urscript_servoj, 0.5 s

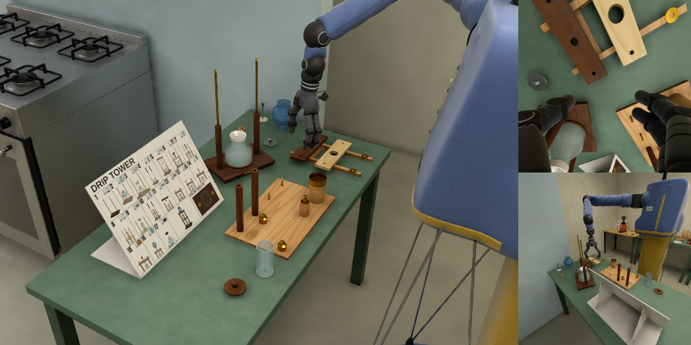R joints 97 59 -122 114 -56 -6 -3, 658 -364 131, 8 12 -99, -81 58 1, 93, tips 0 -59 177, 15 57 178, -15 57 178. Torso joints 748. Base. Camera 11 1191 1136, 38 -73 -57, -89 -46 0
servoj([1.6991, 1.0364, -2.1348, 1.9884, -0.9808, -0.1110, -0.0565])
rq_move(99)
set_thumb([0.000, -0.059, 0.177])
set_index([0.015, 0.057, 0.178])
set_middle([-0.015, 0.057, 0.178])
set_torso([0.748])
set_base([0.000, 0.000, 0.0000])

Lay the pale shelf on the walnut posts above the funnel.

servoj([1.6457, 1.0855, -2.1466, 1.9913, -1.0524, -0.1503, -0.4670])
rq_move(98)
set_torso([0.747])
